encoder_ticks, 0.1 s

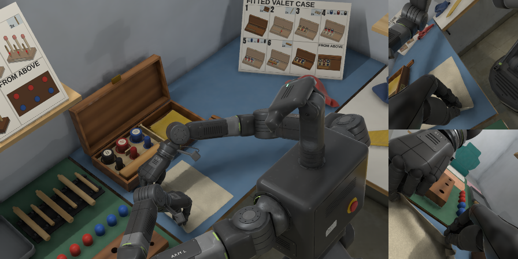R joints 69 5 -68 69 92 -53 -43, 499 171 36, -1 29 -96, 0 96 29, 0, tips 18 41 126, 26 49 125, 5 45 124, -10 43 56, -22 42 51. L joints 80 68 -86 123 102 -55 -43, 351 183 36, 0 2 -100, 0 100 2, 0, tips 14 -40 125, 23 -47 125, 6 -49 125, -10 -43 56, -22 -42 51. Torso joints 231. Base. Camera -484 926 1496, 51 -51 -69, -73 -68 -5
2834,2100,1275,2831,3094,1443,1559,0,18,41,126,26,49,125,5,45,124,-10,43,56,-22,42,51,2956,2818,1067,3444,3214,1418,1559,0,14,-40,125,23,-47,125,6,-49,125,-10,-43,56,-22,-42,51,231,0,0,2048

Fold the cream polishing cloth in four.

2847,2082,1254,2813,3071,1435,1579,0,19,75,110,18,34,118,5,34,117,-10,43,56,-22,42,51,2941,2825,1064,3437,3219,1429,1535,0,19,-71,110,19,-33,118,4,-35,117,-11,-43,56,-21,-42,51,231,0,0,2048
